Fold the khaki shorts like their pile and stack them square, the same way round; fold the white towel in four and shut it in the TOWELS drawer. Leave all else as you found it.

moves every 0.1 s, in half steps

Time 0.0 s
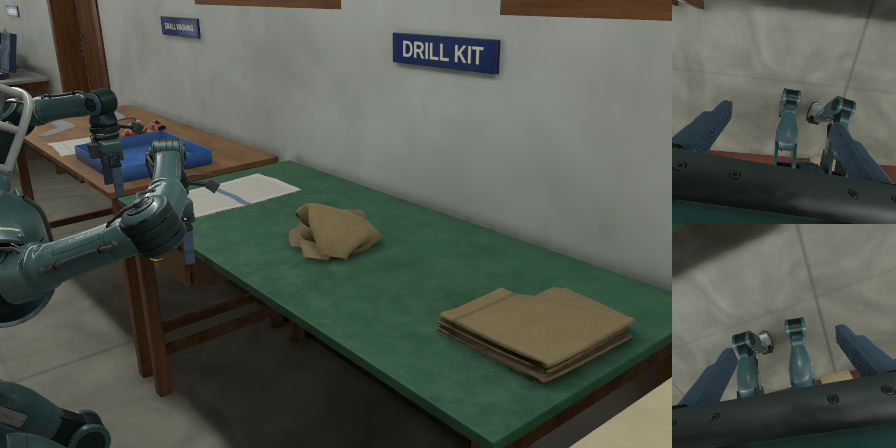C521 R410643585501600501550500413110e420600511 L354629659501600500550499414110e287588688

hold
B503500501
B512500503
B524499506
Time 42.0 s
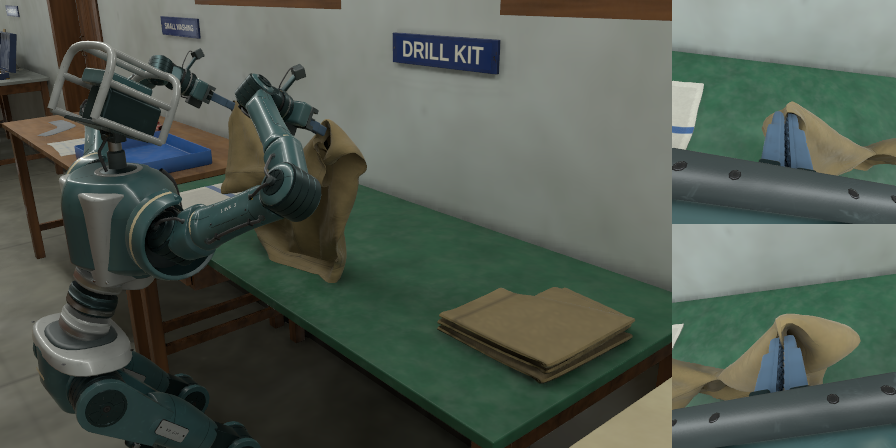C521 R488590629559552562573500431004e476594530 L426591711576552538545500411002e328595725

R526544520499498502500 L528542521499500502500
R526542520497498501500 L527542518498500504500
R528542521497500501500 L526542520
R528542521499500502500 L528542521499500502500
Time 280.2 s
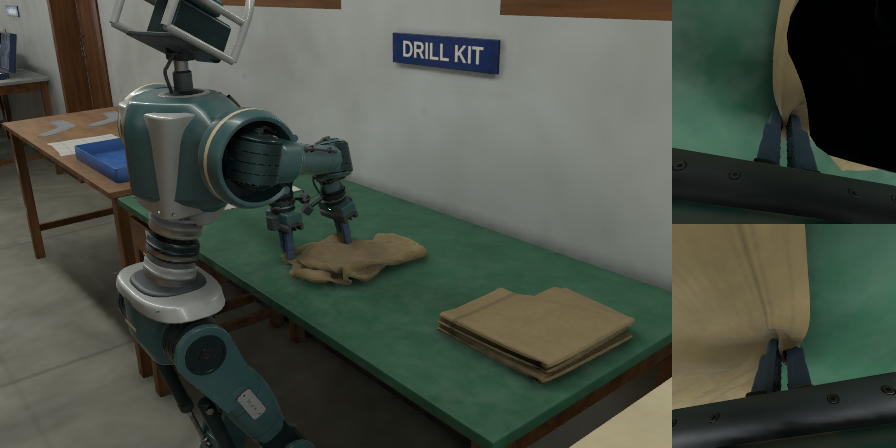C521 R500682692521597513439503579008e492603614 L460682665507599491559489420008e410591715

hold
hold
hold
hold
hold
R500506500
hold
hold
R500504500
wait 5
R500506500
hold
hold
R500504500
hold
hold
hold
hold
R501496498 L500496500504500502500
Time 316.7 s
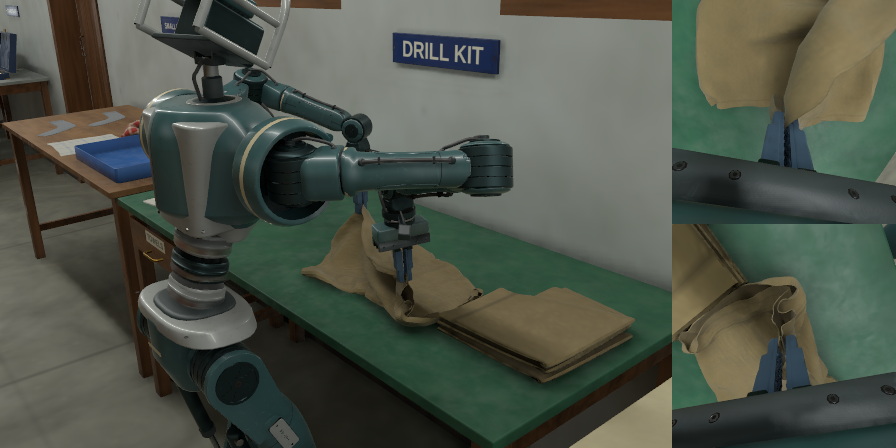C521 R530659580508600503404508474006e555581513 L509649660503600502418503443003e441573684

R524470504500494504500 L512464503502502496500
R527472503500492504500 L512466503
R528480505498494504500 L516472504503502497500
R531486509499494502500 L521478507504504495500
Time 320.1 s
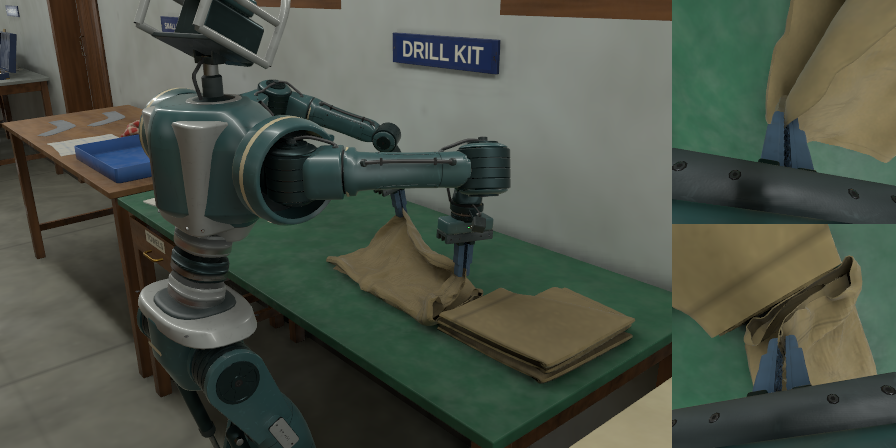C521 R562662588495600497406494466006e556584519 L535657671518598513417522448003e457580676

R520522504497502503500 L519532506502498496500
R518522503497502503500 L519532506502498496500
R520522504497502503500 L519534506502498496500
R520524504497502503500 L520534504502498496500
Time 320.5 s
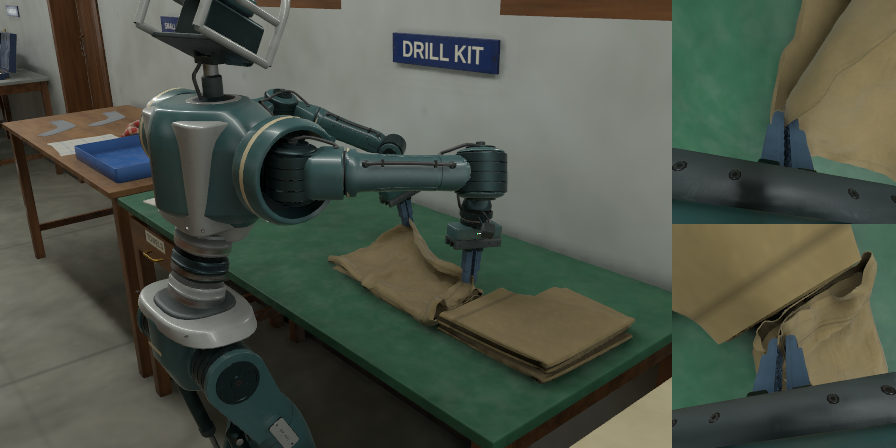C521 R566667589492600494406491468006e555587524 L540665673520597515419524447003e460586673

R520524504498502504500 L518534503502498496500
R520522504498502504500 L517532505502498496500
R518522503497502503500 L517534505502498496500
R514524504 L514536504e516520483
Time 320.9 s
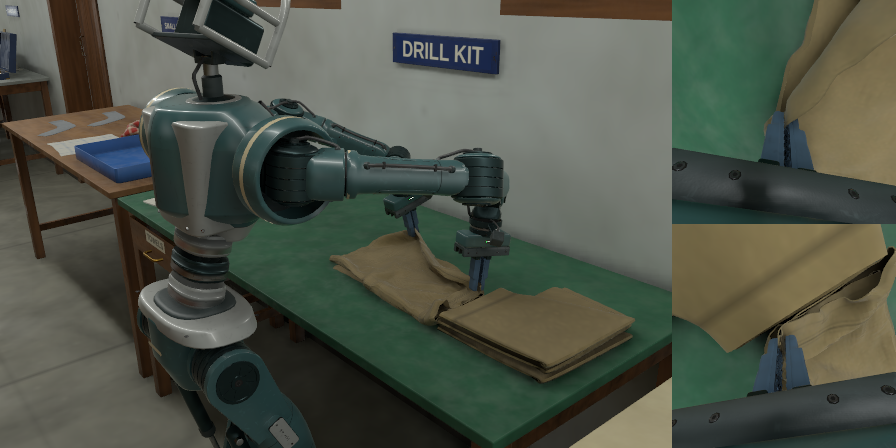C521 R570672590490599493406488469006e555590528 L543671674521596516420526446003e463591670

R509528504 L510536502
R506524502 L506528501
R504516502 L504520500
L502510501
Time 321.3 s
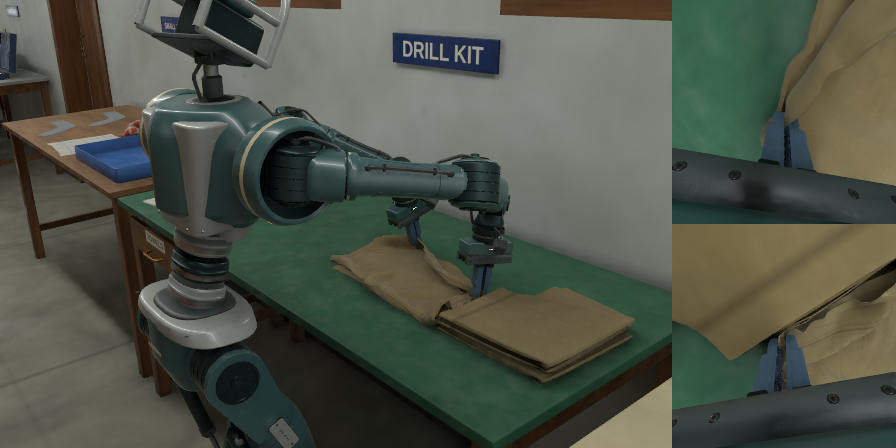C521 R572677591489599492406487470006e554593530 L545678674522596516420527446003e466595667

R501504498
hold
hold
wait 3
R503504499499500502505 L502502501501500498510
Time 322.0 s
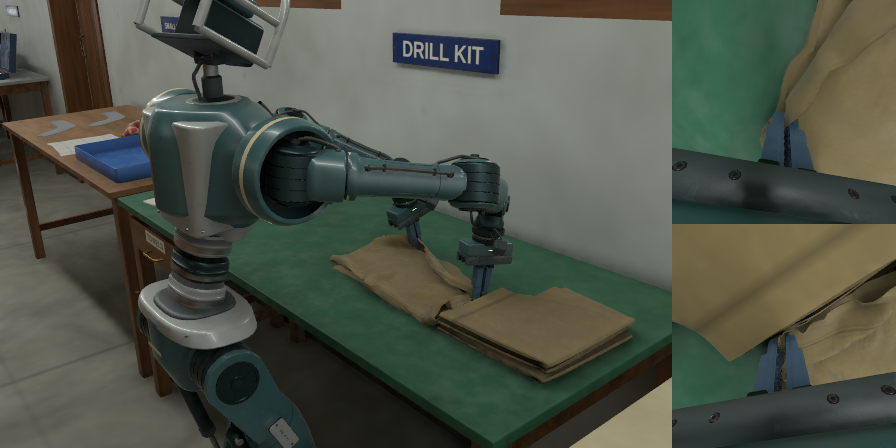C521 R572677591489599492406487470007e554594530 L545679674522596516420527446003e466595667

L504502502501500498509
R504502502500500500518 L503502503500500500518
R506502502500500500500 L504500502
R506500502500500500516 L504498502500500500523
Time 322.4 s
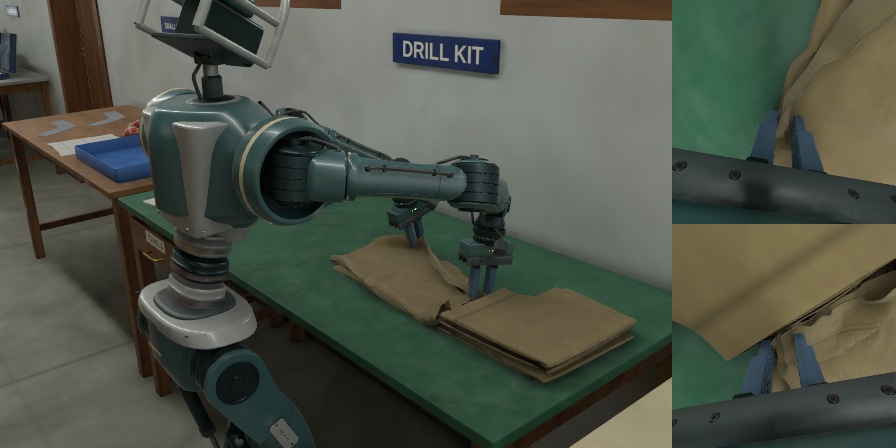C521 R572678591488599492406486470026e554594531 L546679675522596516420528446021e466596667

R506500502 L504498502
L504500502
hold
hold
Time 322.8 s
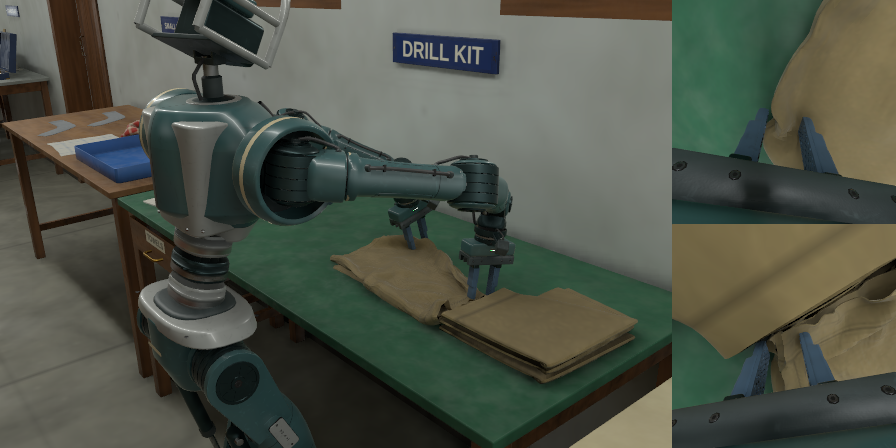C521 R573678592488599492406486470035e554594532 L546679675523596516420528446035e466596666

hold
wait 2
R502482501500500500503 L499482502500500500503
R504458502500500500506 L500462504500500500506
R506434502e505458489 L502438505
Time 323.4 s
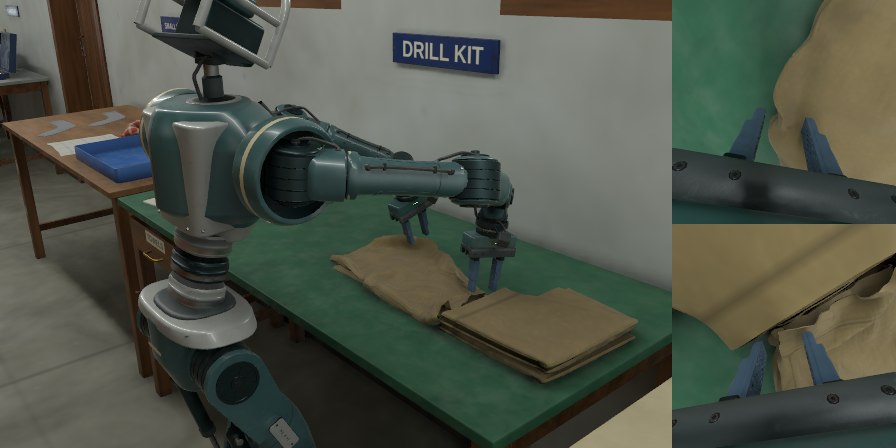C521 R573672592488599492406486470041e554592531 L546674675523596516420528446041e465594667

R502424501499500497500 L495428507499500502500
R503434493500500496500 L470438524498500506500e477458529
R505454483502500496503 L443460541493500510503e455464539
R505464478504502495500 L431470549491498511500e447472543
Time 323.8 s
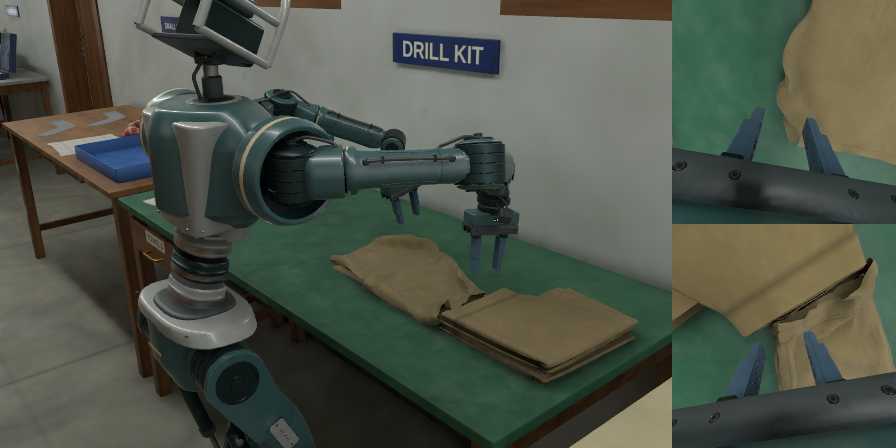C521 R574659589491599493405490470044e555583526 L538662681518597513419522445044e459585674

R506466476504502495500 L429470548491498511500
R506464476504502495500 L429468548493498510500
R506466476504502495503 L429470548493498512503
R505466478504502495500 L429470548493498512500
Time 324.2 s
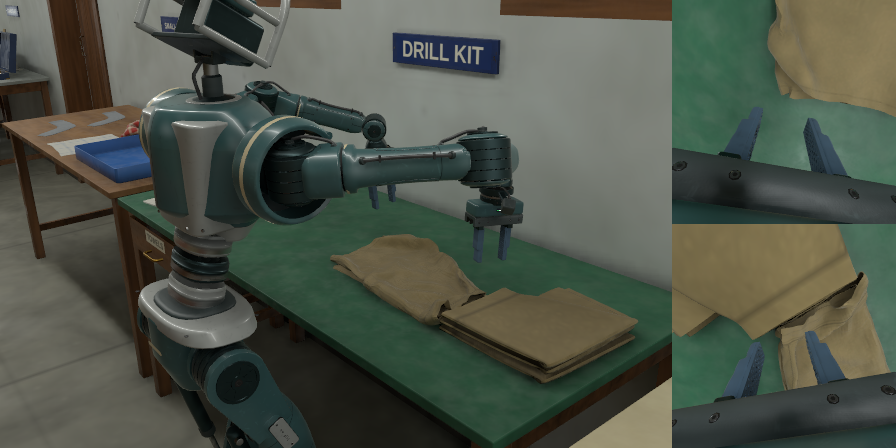C521 R575651584495600497404495471047e555579518 L522655692510599508419512443047e447581682

R507466479502502494500 L429470548491498511500e451478523
R506464476502502494500 L431468549491500511500e453480519
R506466476504500495500 L433470545493500510500
R503472482503500497500 L445474537494498508500
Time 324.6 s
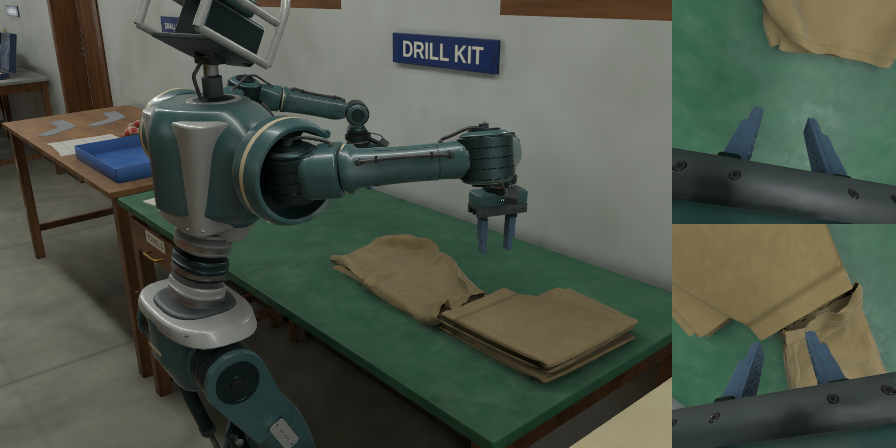C521 R577644579499600499404499472047e554576510 L507648701503600502419503442047e436577687

R503480488502502496503 L460482527495498507503
R503492493 L480492516
R502498496500500500500 L494498504
hold
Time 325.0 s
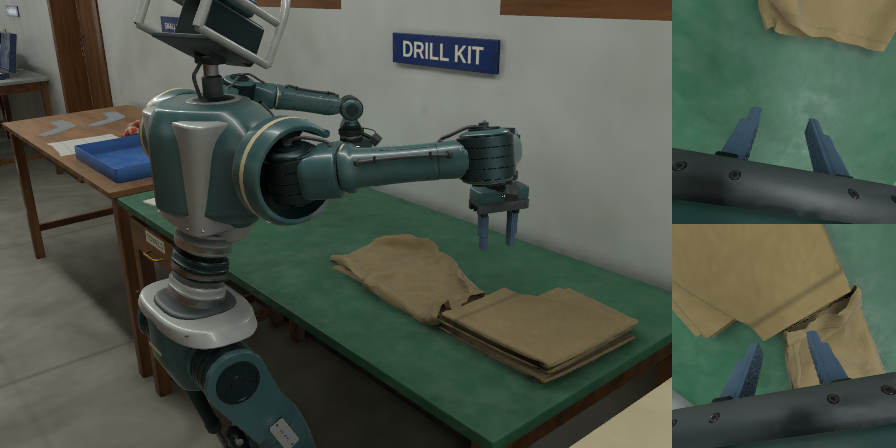C521 R577642578501600500404500472050e554575507 L504647704501600500419500441050e433577688

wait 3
R499500502
R498500504 B500499500
R495500507 B500497500
R494500508 B500495500
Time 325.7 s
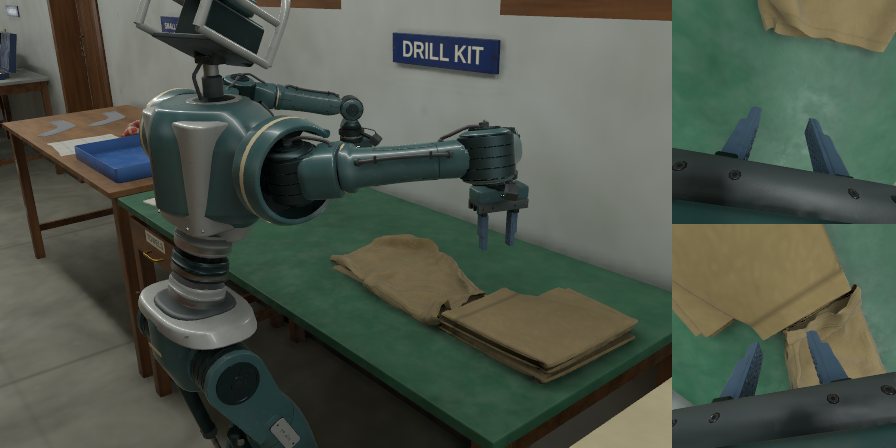C521 R577642578500600500404500472050e554575508 L504647704500600500419500441050e433577687

R493500510 B500494500
R493500512 B500492500
R489500515 B500491500
R487500516 B500489500
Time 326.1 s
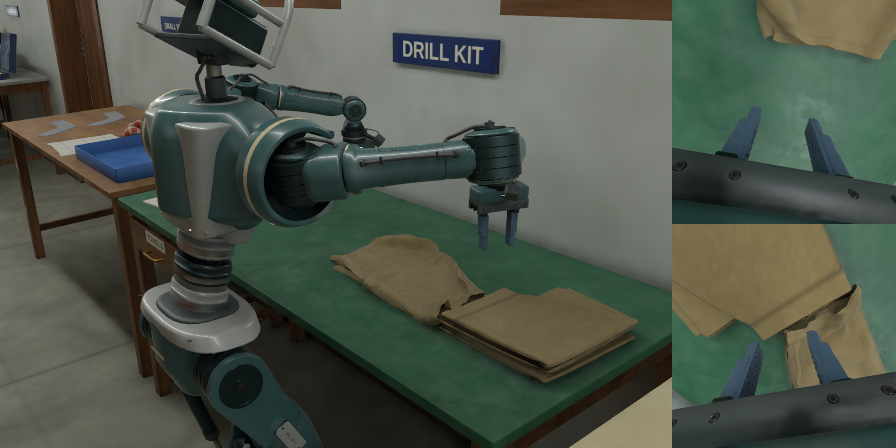C521 R577642578500600500404500472050e557575507 L505647701500600500419500441050e435577685

R486500518 B500488500
R485500520 B500487500
R484500523 B500487500
R484500523 B500486500
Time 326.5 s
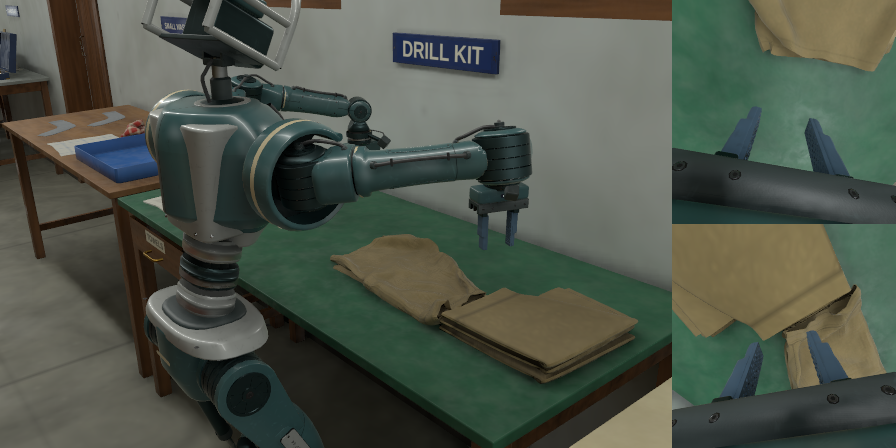C521 R577642578500600500404500472050e560575506 L509647697500600500419500441050e438577680

R483502525 B500485500
R483502525 B500484500
R483500525 B500484500
R480500526 B500484500
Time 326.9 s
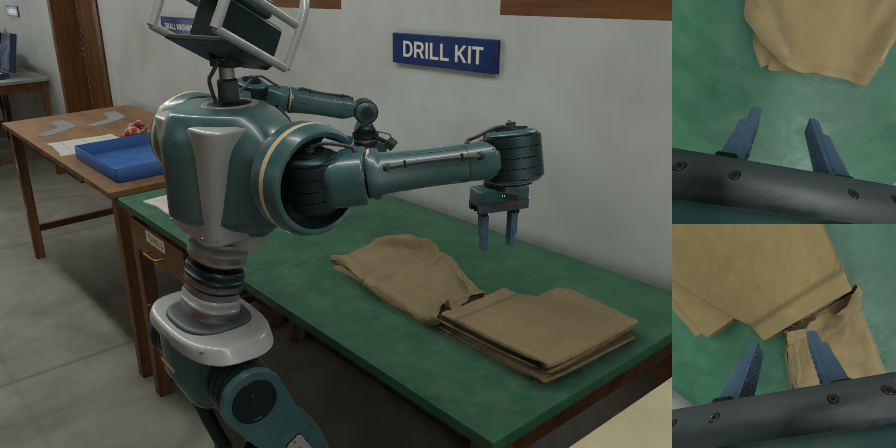C521 R577642578500600500404500472050e565575505 L513647691500600500419500441050e442577675

R480500526 B500484500
R481500524 B500483500
R483500525 B500483500
R483500525 B500484500
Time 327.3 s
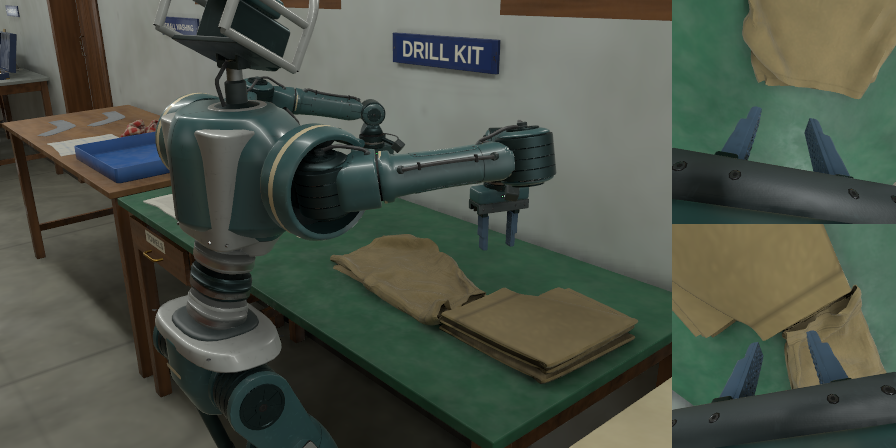C521 R577642578500600500404500472050e569575504 L517647685500600500419500441050e447577669

R483500525 B500486500
R482498523 B500486500
R484498522 B500487500
R485500520 B500487500
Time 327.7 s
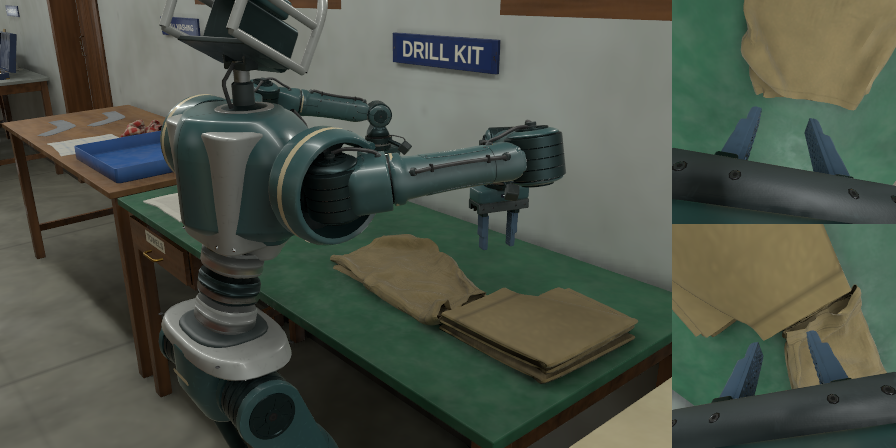C521 R577641578500600500404500472050e572575504 L521647680500600500419500441050e450577664

R486502518 B500489500
R488500517e497494516 B500490500
R492500514e497494516 B500491500
R493500512 B500493500
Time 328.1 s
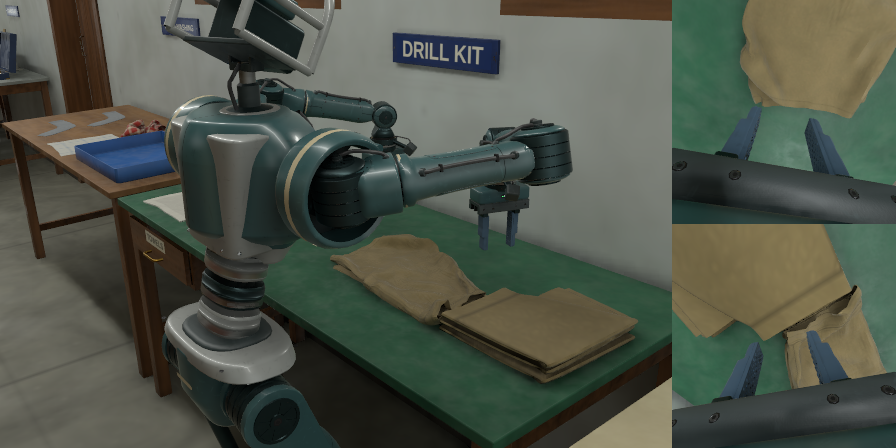C521 R577642578500600500404500472050e575574504 L524647676500600500419500441050e453577660

R494500508 B500495500
R495498507 B500496500
R496500505 B500497500
hold
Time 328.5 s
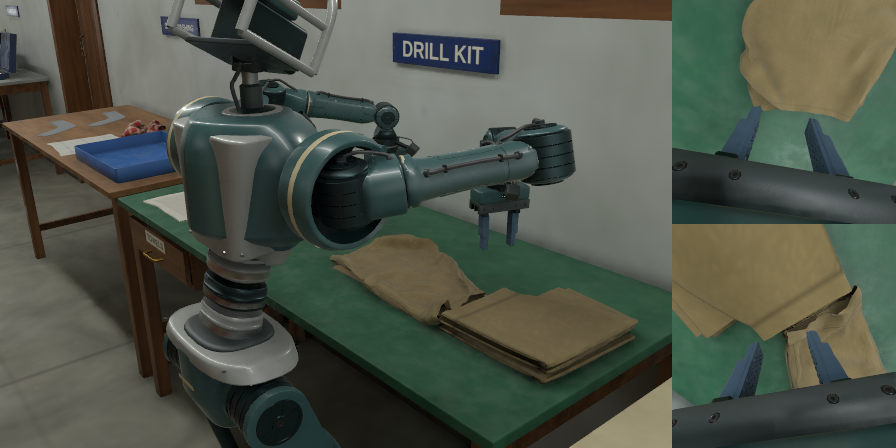C521 R577642578500600500404500472050e575574504 L525647675500600500419500441050e454577659

hold
hold
hold
hold
hold
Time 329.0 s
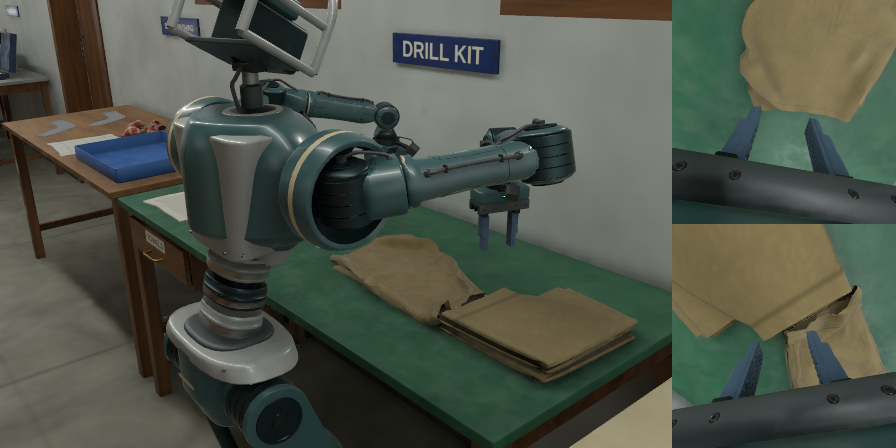C521 R577642578500600500404500472050e575574504 L525647675500600500419500441050e454577659

R500498500 L500504500
Re500506500 L500510500e500510500
Re499510497 L500518500e500520500
Re499514497 L500524500e500526500
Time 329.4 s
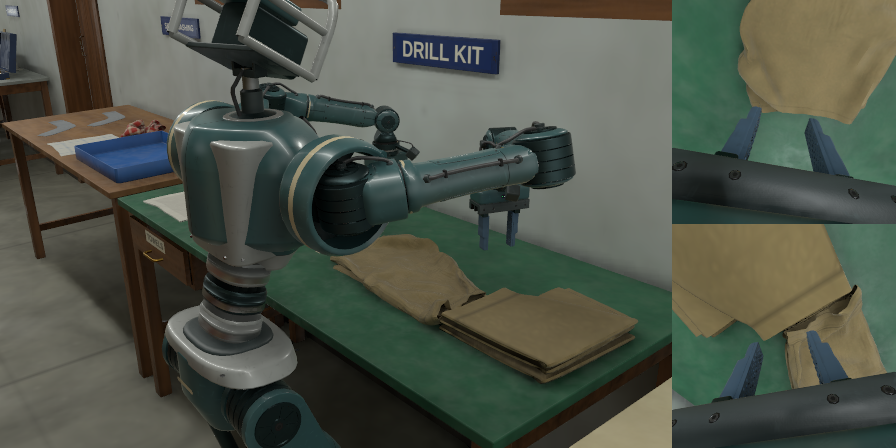C521 R577642578500600500404500472050e575575504 L525650675500600500419500441050e454579659

Re499516497 L500528500e500530500
R500498500e498518499 L500534500e500534500
Re496520498 L500538500e500536500
Re496522498 L500540500e500540500
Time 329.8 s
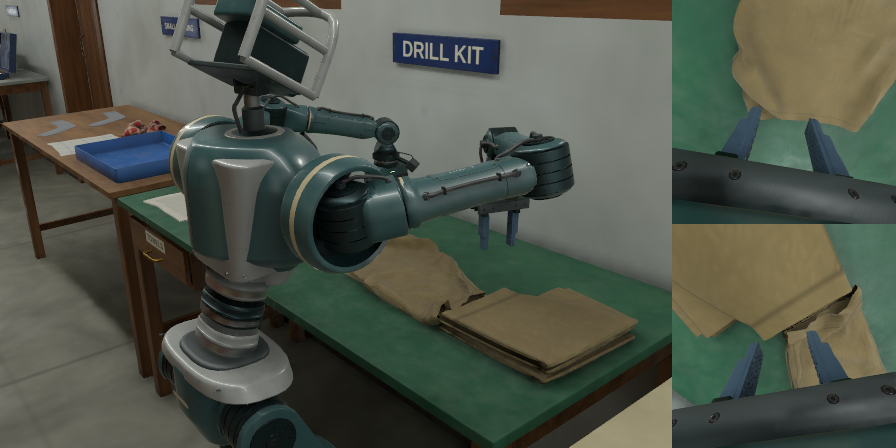C521 R577642578500600500404500472050e575579503 L525657675500600500419500441050e454586658

Re496524498 L500538500e500542500
Re496522498 L500538500e500540500
Re497520501 L500536500e500536500
R500502500e497518501 L500532500e500532500
